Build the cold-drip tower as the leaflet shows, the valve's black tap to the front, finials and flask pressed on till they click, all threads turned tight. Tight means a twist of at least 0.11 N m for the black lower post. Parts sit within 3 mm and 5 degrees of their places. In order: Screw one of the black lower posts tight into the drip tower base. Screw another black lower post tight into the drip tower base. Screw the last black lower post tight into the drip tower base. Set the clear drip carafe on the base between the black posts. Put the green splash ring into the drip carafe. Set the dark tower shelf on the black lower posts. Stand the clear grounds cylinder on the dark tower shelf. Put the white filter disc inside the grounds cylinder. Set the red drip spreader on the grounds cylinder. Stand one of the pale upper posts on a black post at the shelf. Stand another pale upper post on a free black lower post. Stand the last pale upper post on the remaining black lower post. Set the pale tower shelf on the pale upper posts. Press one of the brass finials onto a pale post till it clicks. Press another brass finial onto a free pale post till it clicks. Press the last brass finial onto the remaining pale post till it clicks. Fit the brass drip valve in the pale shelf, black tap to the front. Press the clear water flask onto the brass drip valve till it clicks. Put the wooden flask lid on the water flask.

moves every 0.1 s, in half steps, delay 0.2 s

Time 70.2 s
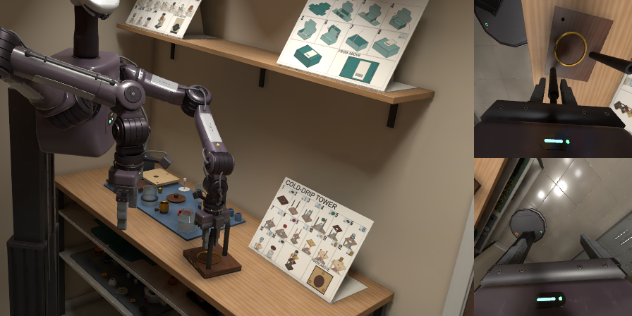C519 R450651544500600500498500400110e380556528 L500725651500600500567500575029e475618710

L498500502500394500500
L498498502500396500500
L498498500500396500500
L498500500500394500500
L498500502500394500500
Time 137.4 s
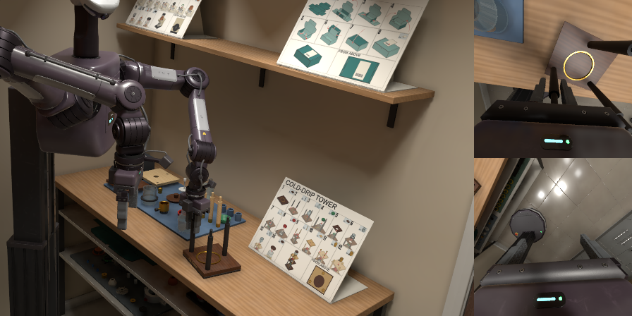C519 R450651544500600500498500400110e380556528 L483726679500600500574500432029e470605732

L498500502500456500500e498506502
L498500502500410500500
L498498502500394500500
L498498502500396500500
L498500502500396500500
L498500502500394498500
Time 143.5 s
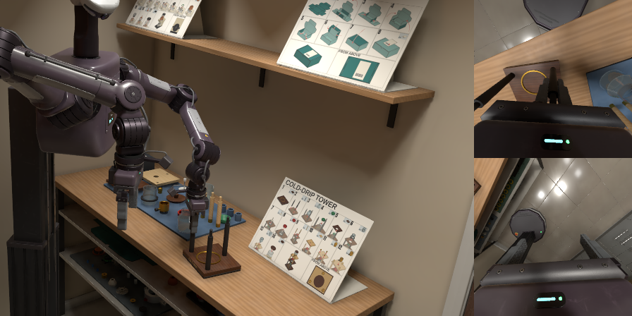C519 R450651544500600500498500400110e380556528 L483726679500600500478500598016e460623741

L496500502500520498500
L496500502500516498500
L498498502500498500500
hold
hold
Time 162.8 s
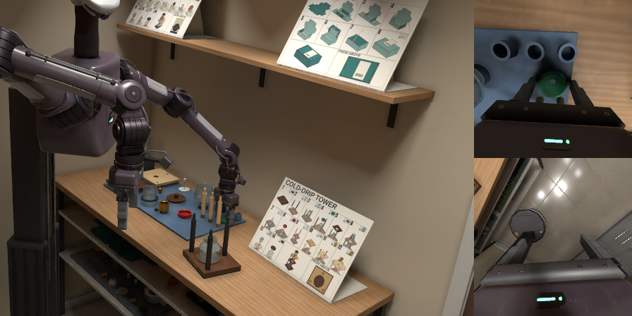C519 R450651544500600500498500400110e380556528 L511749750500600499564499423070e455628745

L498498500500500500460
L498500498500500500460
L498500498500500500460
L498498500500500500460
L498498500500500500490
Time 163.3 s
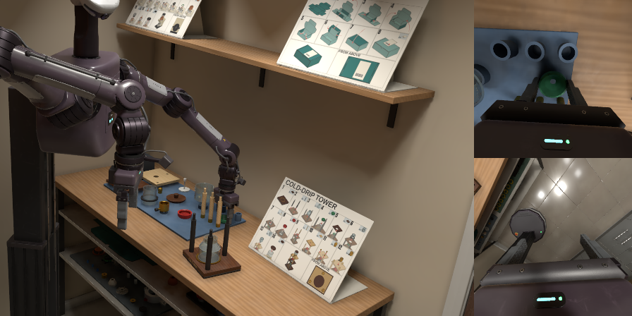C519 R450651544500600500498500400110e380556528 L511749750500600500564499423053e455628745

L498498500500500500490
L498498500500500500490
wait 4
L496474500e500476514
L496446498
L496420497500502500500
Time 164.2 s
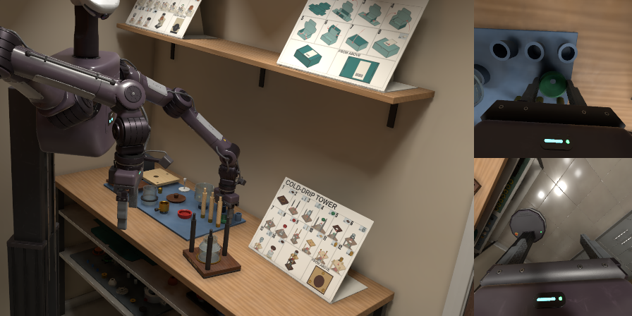C519 R450651544500600500498500400110e380556528 L511748750500600499564500423052e455628744

L493404495
L491396489500506500500
L488396481500510500500
L483400472500514500500e477448529
L477406462500518502500
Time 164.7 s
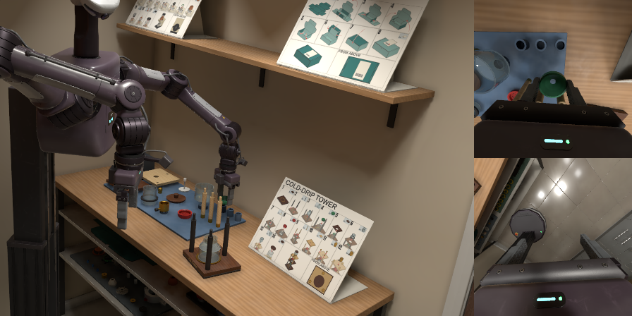C519 R450651544500600500498500400110e380556528 L510724748501600500561500421052e449614757

L472420449500524502500
L466436436500530500500
L465460430500534500500
L467480427500534500500
L471498427498534502500
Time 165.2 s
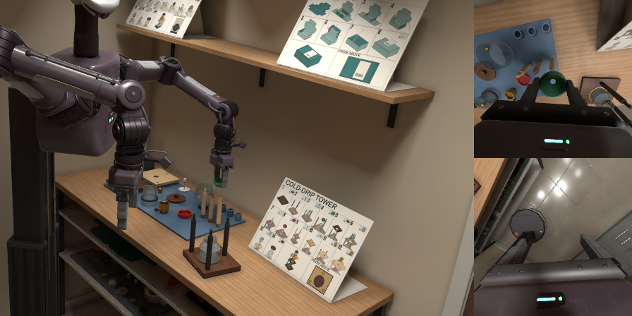C519 R450651544500600500498500400110e381556528 L502702733501600500539500408052e441602764

L475510426498536502500
L479516426500536500500e534504478
L481518426500536500500e537506473
L487518425500534500500e541508469
L491518425500534498500e544512462
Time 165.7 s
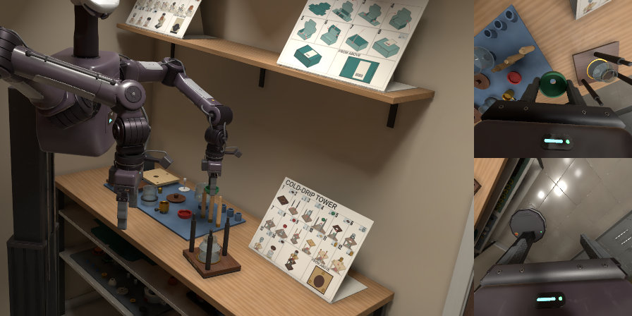C519 R450651544500600500498500400110e380556528 L495704712500600500506500400052e448604760

L495518424500536500500e547514456
L501520423500536500500e548516450
L507520425500534500500e550514444
L509522422498534500500e547514440
L511524422498534498500e544518434
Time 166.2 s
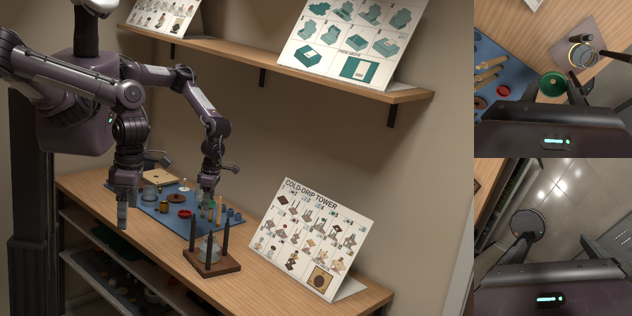C519 R450651544500600500498500400110e380556528 L495710691500600500473500404052e461607747

L511528426500534498500e540518433
L512532434500530500500
L511532444500526500500
L506530465500516498500
L502526486500506498500
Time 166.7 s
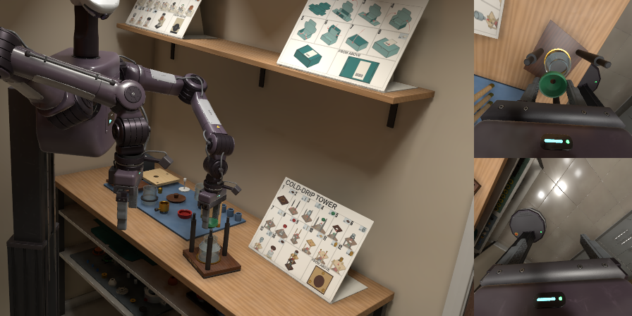C519 R450651543500600500498500400110e380556528 L499719671500600500445500416052e470612729

L500516498
hold
hold
hold
L498498502500502500500
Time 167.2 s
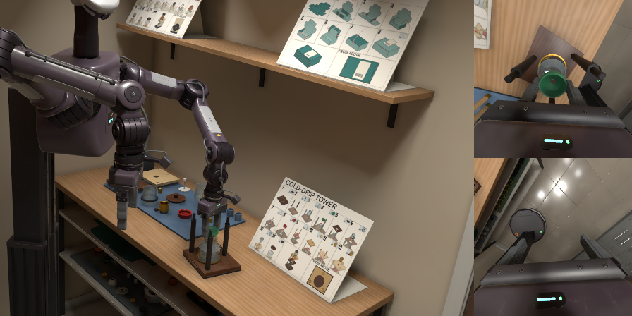C519 R450651544500600500498500400110e380556528 L499723669500600500443500418052e471615727

hold
L498500502
L498502504
L498506504
L498508504
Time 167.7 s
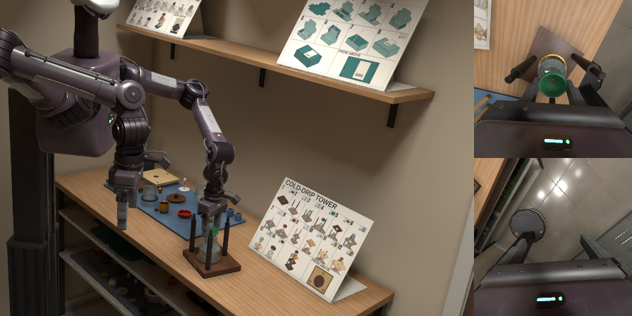C519 R450651544500600500498500400110e380556528 L499723669500600500442500418052e471615727

L498508502
L498508500
L498508500
L498508502
L498508502
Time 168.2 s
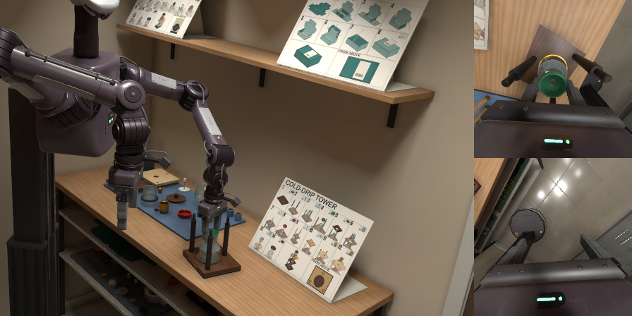C519 R450651544500600500498500400110e380556528 L499725669500600500442500418052e471616726

L496508502
L498508502
L498508502
L498506502
hold
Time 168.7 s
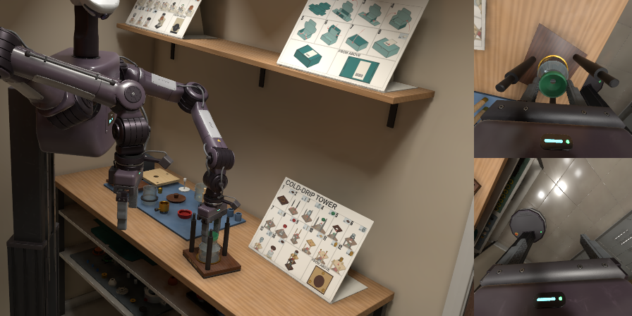C519 R450651544500600500498500400110e380556528 L499728669500600500442500418052e471618725

L498498502
hold
hold
hold
hold
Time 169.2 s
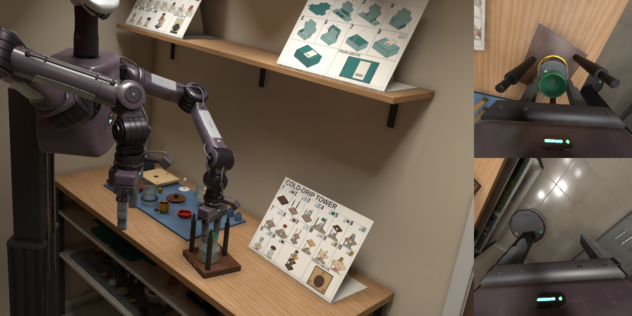C519 R450651544500600500498500400110e380556528 L499728669500600500442500418052e471618725

hold
L498500502500500500511
hold
hold
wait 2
L498484502
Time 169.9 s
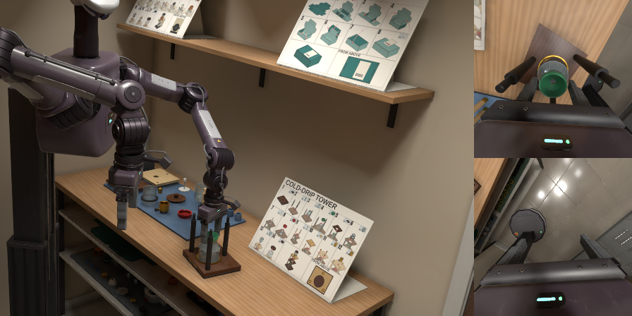C519 R450651544500600500498500400110e380556528 L499728670500600500442500418063e471618725

L496464502
L499452508500498500500
L500454516500494500506
L505466538500490500500
L509484561498484500500
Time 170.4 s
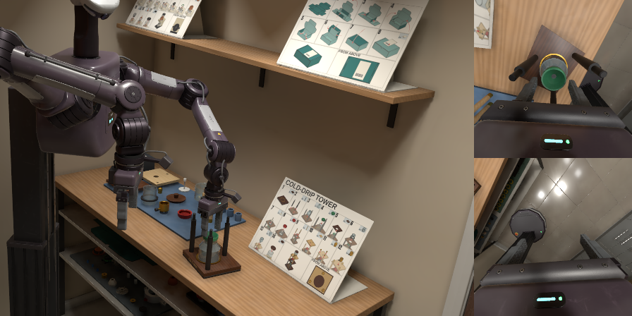C519 R450651544500600500498500400110e380556528 L500719671500600500444500417063e470613729

L513496571498480500500
L510504569500480500500e482490534
L507506556500484500500
L505502538500490500500
L502502520500494500500
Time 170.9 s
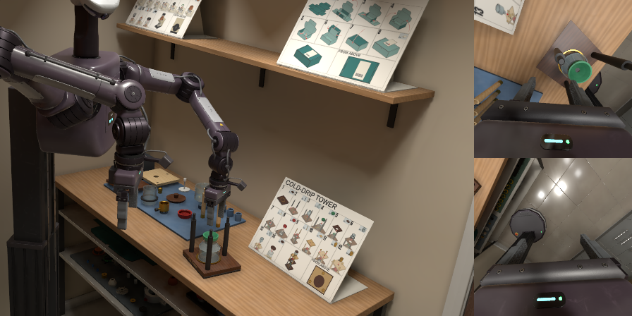C519 R450651544500600500498500400110e380556528 L503718687500600500457500410069e466611739

hold
hold
hold
B500500504
B499502513
B499503525
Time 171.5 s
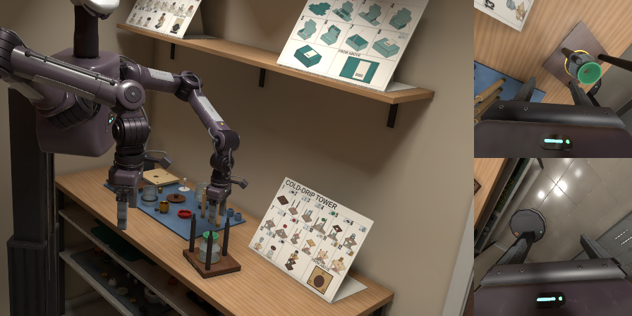C519 R450651544500600500498500400110e381556528 L503718690500600500461500408069e464611741

B498505536
B497506546
B496507555
B496507562
L496498500 B496508568
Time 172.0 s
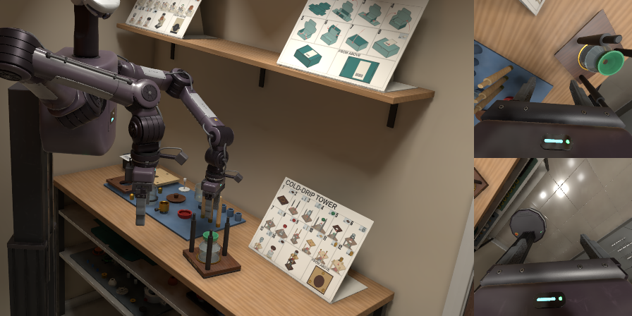C519 R459651553500600500509500400110e392556530 L497718704500600500471500404069e452611751

B496509572
B496509575
B495509577
B495509576
B495509573
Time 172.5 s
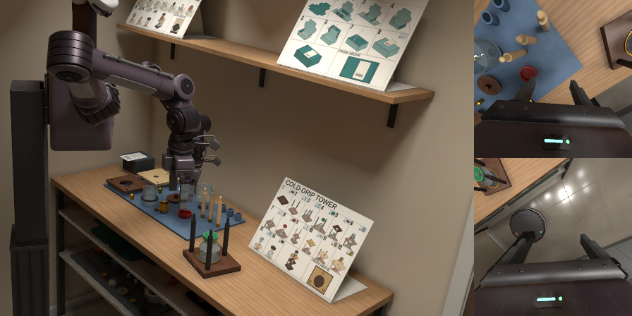C519 R480651584500600500537500407110e424556544 L472718739500600500500500400069e412611773

B496509568
B496508562
B497506554
B497505546
B498504535
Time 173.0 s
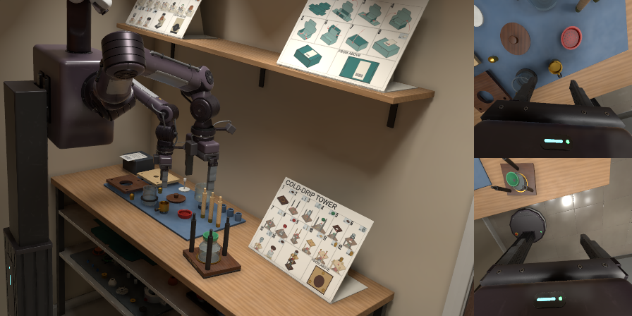C519 R488651613500600500558500419110e443556558 L444718762501600500524500403069e382611779

B499503524
B500502512
hold
hold
hold
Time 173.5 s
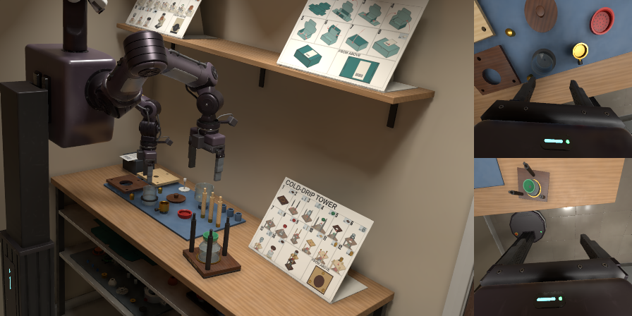C519 R491651628500600500568500427110e452556568 L428718770501600500535499406069e365611780

hold
hold
hold
L486504518500494500500
L474510537500488500500
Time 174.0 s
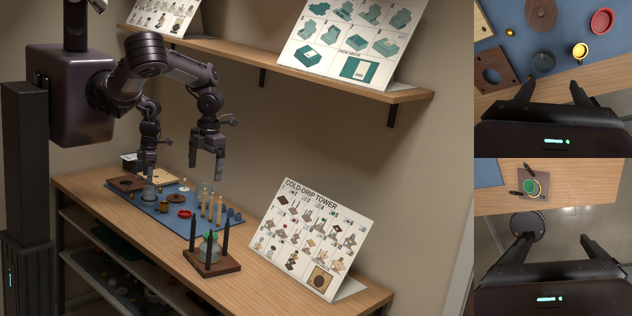C519 R491651627500600500568500426110e452556568 L428718770500600500535500406069e365611780

L463518557500482500500
L454522570500476500500
L447526577500474500500
L447528577500474500500e476506501
L451534574500476500500e484508498
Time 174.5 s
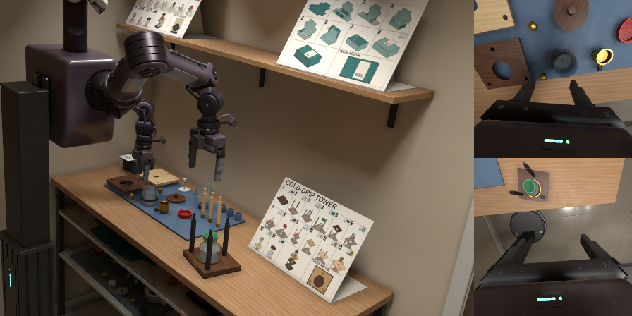C519 R491651627500600500568500426110e452556568 L420723784500600500550500413069e359612781

L456538568500478500500e496518497
L466544552502482500500e503524494
L476546535502488500500e513526492
L486538518500494500500
L493528507
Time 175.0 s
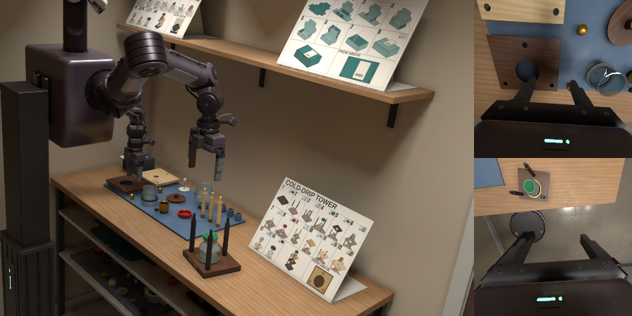C519 R491651628500600500568500426110e452556568 L409735803500600500567500425069e355618780

L498514500
hold
hold
L500514496502498498500
L500530496
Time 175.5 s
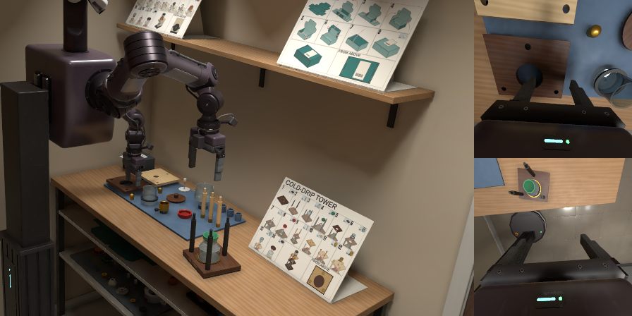C519 R491651627500600500568500426110e451556568 L408739804500600500567500426069e357620779

L498534496
L500526498500500500500
L498514498
hold
hold
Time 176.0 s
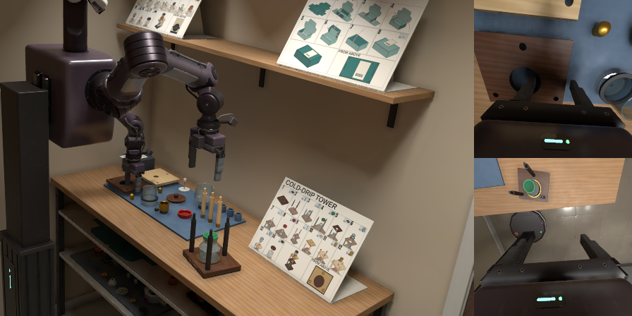C519 R491651628500600500568500426110e452556568 L408746803501600500568500427069e359625777

L498500498500500500460
L498500498500500500460
L498500498500500500460
L498498500500500500460
L498498500500500500460
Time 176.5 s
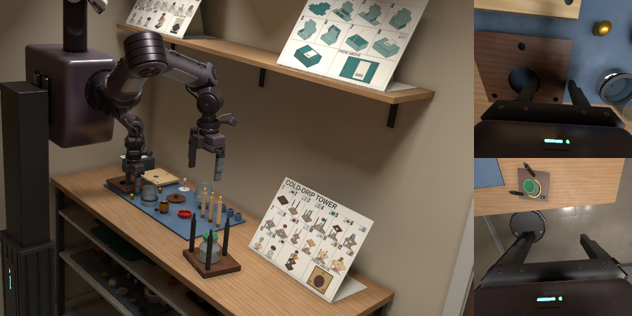C519 R491651627500600500568500426110e451556568 L408746803501600500568500427049e360625777

L498498500500500500490
L498498498500500500490
L498498498500500500490
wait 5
L500476496
L503452492
L515432478
L525422461500498500500e488458514
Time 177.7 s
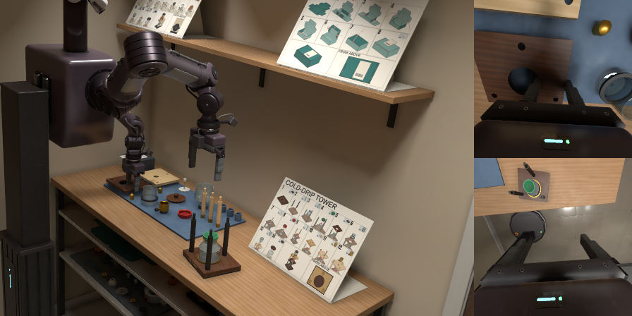C519 R491651628500600500568500426110e451556568 L408743803500600500568500427048e357622779

L536420447e495460511
L541428439e507470507
L539438443
L534448452
L524462465500500500500
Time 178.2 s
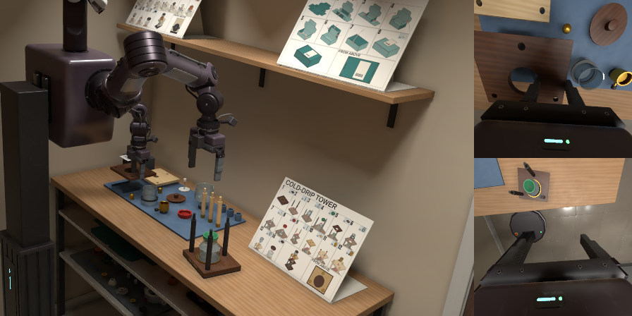C519 R491651627500600500568500426110e452556568 L417724790501600500569500427048e355612781

L513476476
L505488489
L500494496
hold
hold
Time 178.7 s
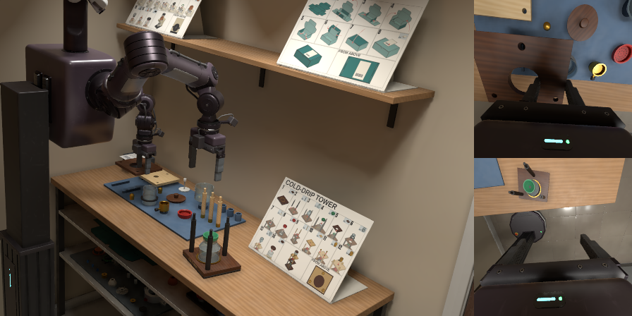C519 R491651627500600500568500426110e451556568 L422716784500600500569500427048e356611781

hold
hold
L496500498
hold
L496500500
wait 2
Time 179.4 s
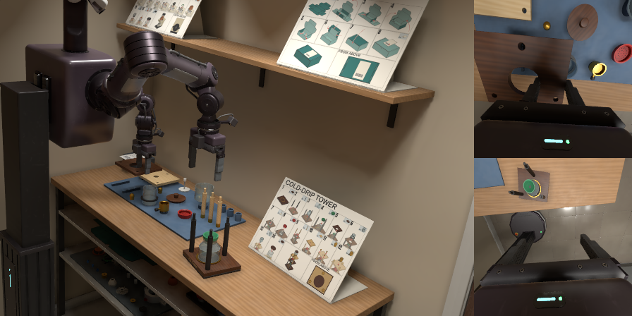C519 R491651627500600500568500426110e451556568 L422717784500600500569500427048e356611781

hold
B500498499
B499491496
B498482491
B496473486
B495464482
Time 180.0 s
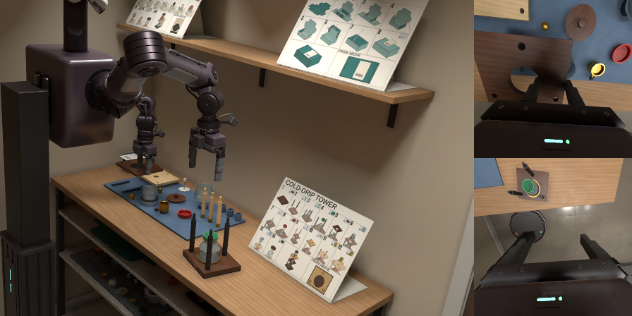C519 R492651624500600500567500426110e453556564 L425717781501600499568499427048e360611779

B494456479
B494451476
B493447474
L496498500502498500500 B493444472
B492443472
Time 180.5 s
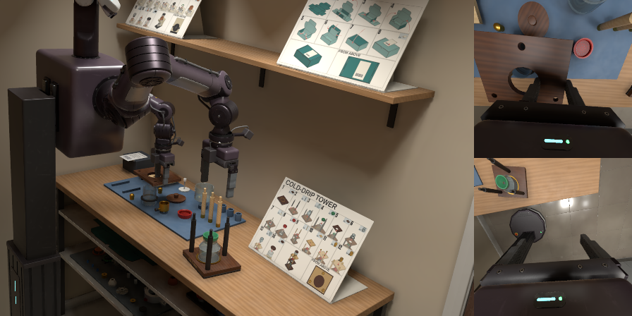C519 R502651596500600500561500421110e457556544 L447716758500600500562500422048e379611764

B492444472
B492445473
B493448474
B494453476
B495459479
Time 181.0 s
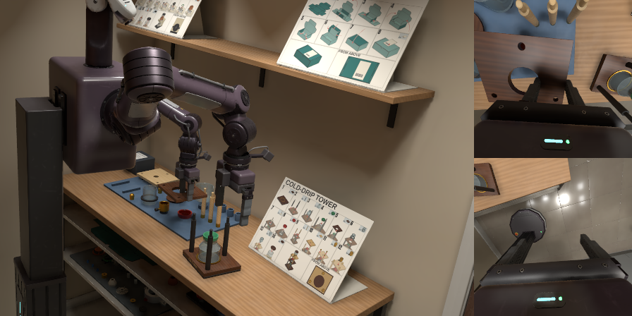C519 R512651557500600500552500415110e462556509 L474716723501600500554500416048e407611737

L497500504 B496466484
B497475488
B498485492
B499494496
hold
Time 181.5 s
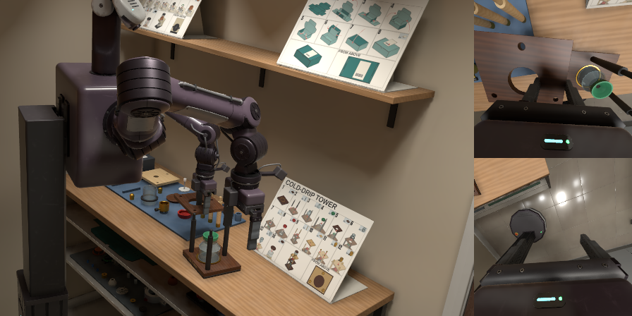C519 R517651531500600500546501411110e463556484 L490716700500600501548500412048e426611715

hold
hold
hold
hold
hold
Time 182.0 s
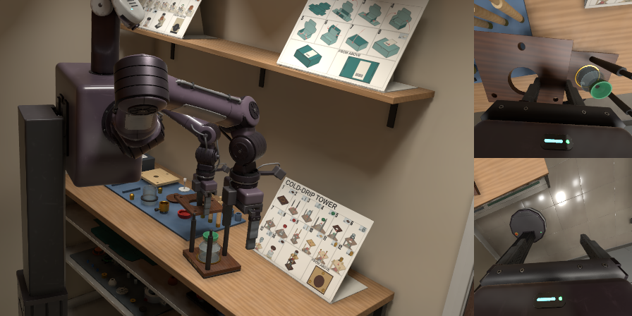C519 R516651532500600500546500411110e463556484 L490717700501600500548500412048e426611715

hold
hold
hold
L498478498
L501454490
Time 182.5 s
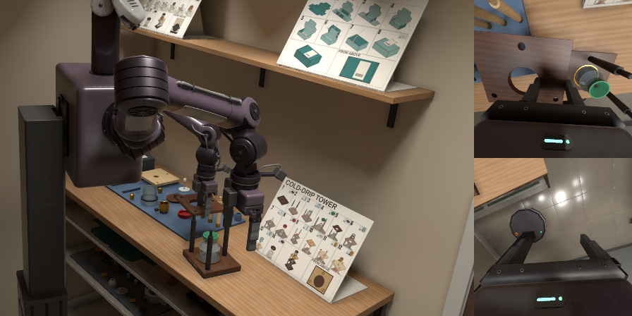C519 R516651531500600500546500411110e463556484 L490717700501600500548500412048e427611715

L509440473
L515440454
L522450433
L531462420500498500500e550494480
L534478411e559496473
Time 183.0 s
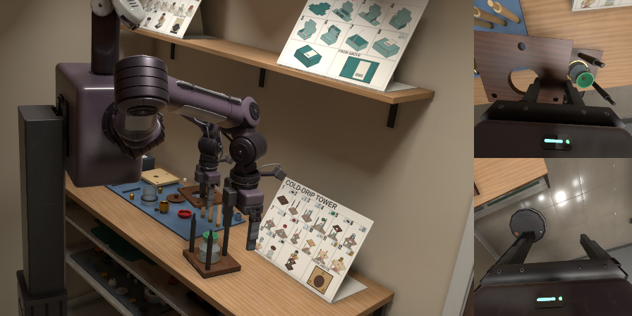C519 R516651531500600500546500411110e463556484 L494703690501600500548500412048e429607715

L533488409e564500466
L531496410
L530502416500498500500
L524512431
L518520447
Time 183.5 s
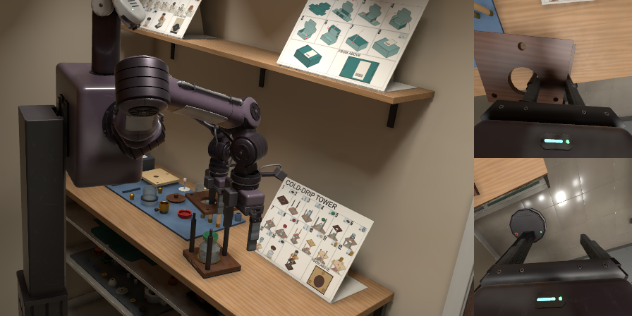C519 R517651531500600500546500411110e463556484 L503700666500600500550500413048e445608705

L508524469
L501522488
L498512498
L496502502500500500500
hold
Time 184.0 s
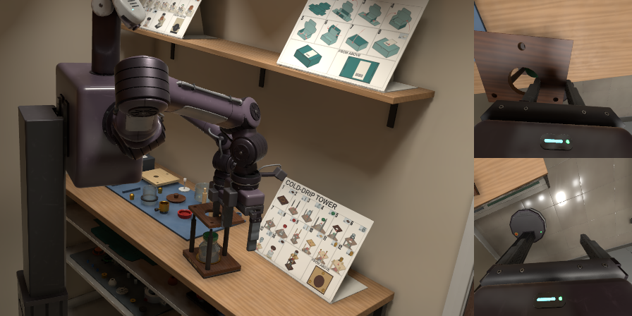C519 R517651531500600500546500411110e463556484 L506706658500600500550500413048e451612700

hold
L498498500
L498500500
L498504500
L498506500
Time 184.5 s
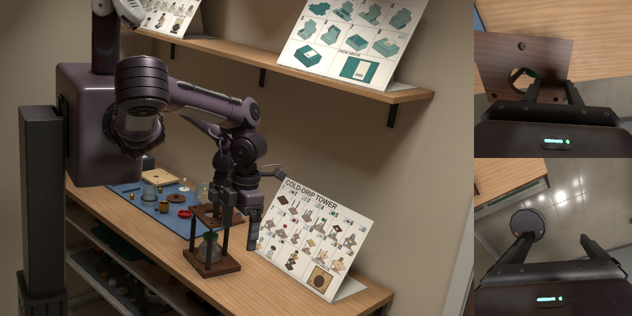C519 R517651531500600500546500411110e463556484 L506706658500600500550500413048e451612700

L496508500
L496508500
L496508500
L496508500
L498508500
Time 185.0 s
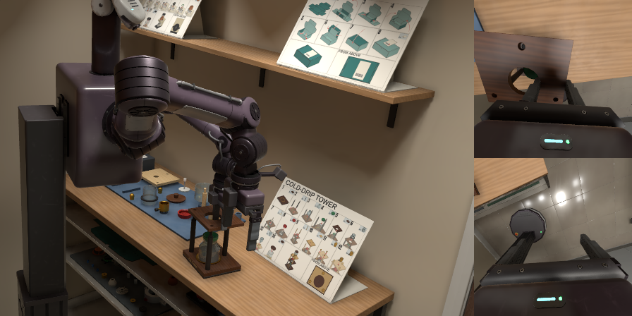C519 R517651531500600500546500411110e463556484 L506709658500600500550500413048e451614699

L498508500
L498508500
L498508500
L498508500
L496508502
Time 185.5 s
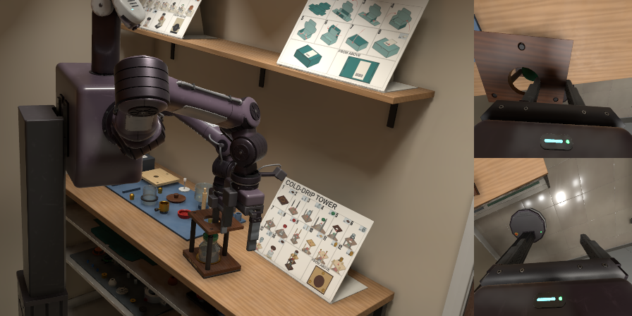C519 R517651531500600500546500411110e463556484 L506712657500600500550500413048e451615699

L496508502
L496508502
L498508500
L498508500
L498506500
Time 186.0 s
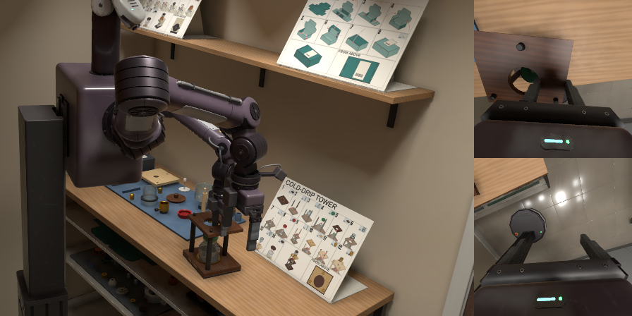C519 R517651531500600500546500411110e463556484 L506714658500600500550500413048e451616698

L498504500
hold
hold
L498498502
hold
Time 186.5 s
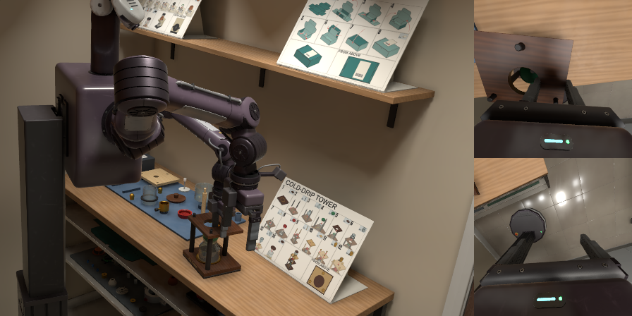C519 R516651531500600500546500411110e463556484 L506715657500600500550500413048e451617698

hold
hold
L496498500
hold
hold
hold
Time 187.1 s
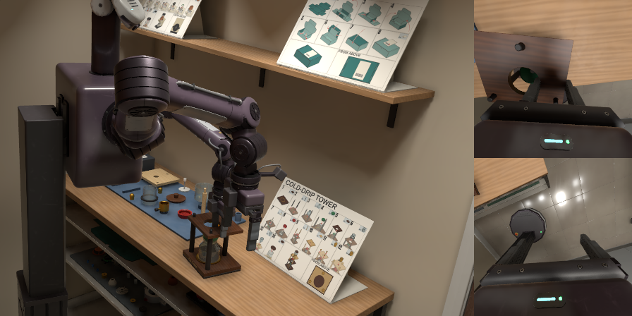C519 R517651531500600500546500411110e463556484 L506715657500600500550500413048e451617698

L498498500500500500513
hold
hold
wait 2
L496488502
L496470502
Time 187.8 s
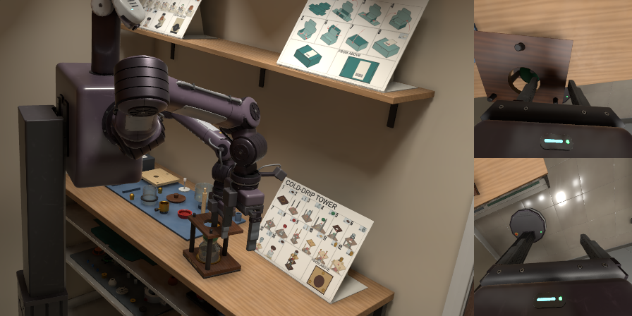C519 R517651531500600500546500411110e463556484 L506715657500600500550500413061e451617698

L495458507502500498500
L494458517503500496514
L490468533505502491500
L488484548505504487500
L486496550507504489500
